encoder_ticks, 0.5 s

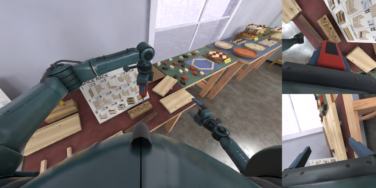R joints -20 33 1 98 -72 10 9, 464 -347 866, 94 22 -26, -24 -10 -97, 110. L joints 79 9 -79 80 78 -97 -35, 478 -16 1023, 0 0 -100, 97 -25 0, 42. Torso joints 477. Base. Head 0 49. Camera 107 0 1402, 66 0 -75, 0 -100 0
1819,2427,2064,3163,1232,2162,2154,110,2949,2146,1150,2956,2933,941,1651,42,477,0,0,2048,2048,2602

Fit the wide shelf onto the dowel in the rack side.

1953,2285,2210,2938,1402,2576,1855,110,2950,2146,1150,2958,2933,941,1652,32,477,0,0,2048,2047,2601
